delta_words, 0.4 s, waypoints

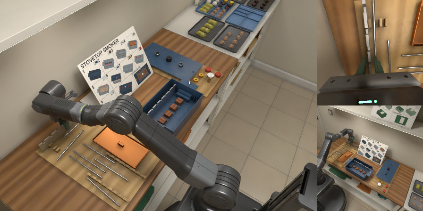R -368 982 713, 0 100 1, 85 1 -53, 22. Base. Camera 1036, 5 75 66, 100 -7 0

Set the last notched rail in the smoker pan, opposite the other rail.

R away 2 tipaway 0 close 22 B500500500
